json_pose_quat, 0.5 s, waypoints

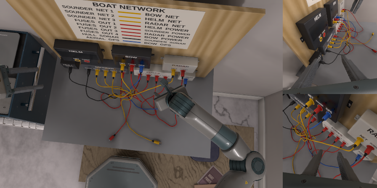R 637 -180 229, 36 22 -91, 55 -84 1, 48. L 631 379 265, 37 -72 -58, -89 -45 0, 74. Base. Camera 394 -110 1271, 21 2 -98, 11 -99 0
{"right": {"position": [0.637, -0.180, 0.229], "rotation": [0.055, -0.936, -0.281, -0.207], "gripper": 0.048}, "left": {"position": [0.631, 0.379, 0.265], "rotation": [0.240, 0.759, -0.464, 0.387], "gripper": 0.074}, "base": [0.000, 0.000, 0.000]}

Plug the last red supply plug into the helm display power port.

{"right": {"position": [0.559, -0.084, 0.166], "rotation": [0.105, -0.772, -0.613, -0.132], "gripper": 0.058}, "left": {"position": [0.630, 0.380, 0.265]}}
